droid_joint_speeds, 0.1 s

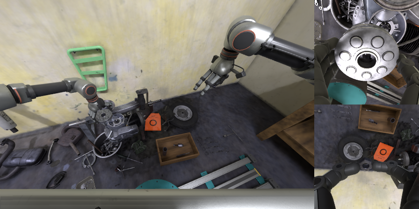R joints 97 52 -80 116 101 -102 -49, 542 -279 777, 0 0 -100, -43 90 0, 18, tips 0 -20 129, 23 90 138, 0 16 130, -23 90 138. L joints 90 55 -114 86 -88 67 -11, 550 369 524, 0 1 -100, 75 -66 -1, 101, tips 0 60 146, 23 -53 147, 0 -58 147, -23 -55 147. Torso joints 383. Base. Head 0 49. Camera 129 0 1110, 66 0 -75, 0 -100 0

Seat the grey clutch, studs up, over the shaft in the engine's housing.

[-0.03, 0.01, -0.02, 0.02, -0.04, 0.03, 0.00, 0.98, 0.000, 0.000, 0.000, 0.000, 0.000, 0.000, 0.000, 0.000, 0.000, 0.000, 0.000, 0.000, -0.29, -0.49, 0.11, -0.50, 0.02, -0.12, 0.03, 0.32, 0.000, 0.000, 0.000, 0.000, 0.000, 0.000, 0.000, 0.000, 0.000, 0.000, 0.000, 0.000, 0.021, 0.000, 0.000, 0.00, 0.00, 0.00]
